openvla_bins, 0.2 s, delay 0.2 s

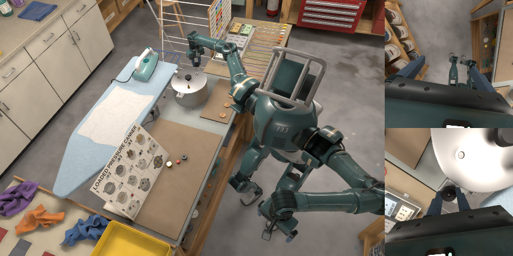R 29 -432 1885, 11 60 79, -88 43 -21, 32. L 279 332 954, 11 59 80, -65 -57 51, 110. Base. Camera 1409, -11 -60 -79

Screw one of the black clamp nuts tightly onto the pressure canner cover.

128 128 128 139 178 195 57 128 128 128 128 128 128 255 128 128 128
